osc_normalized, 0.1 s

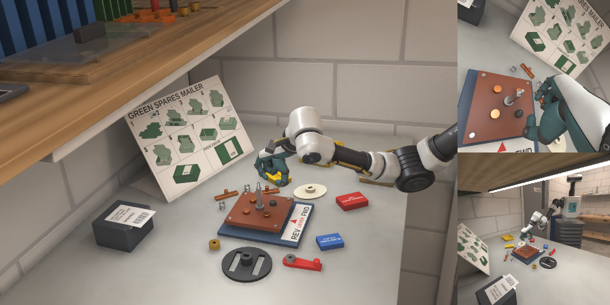R 478 -483 970, 1 0 -100, 46 -89 0, 16, tips 17 25 106, 17 69 107, 6 43 74, -10 40 66, -21 39 60. Base. Camera 805 564 1620, -18 -88 -45, -97 24 -8

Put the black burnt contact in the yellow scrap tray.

[-0.003, -0.007, -0.086, -0.001, -0.005, -0.016, 0.64, 0.000, 0.000, 0.000, 0.000, 0.000, 0.000, 0.000, 0.000, 0.000, 0.000, 0.000, 0.000, 0.000, 0.000, 0.000, 0.000, 0.000, 0.000]
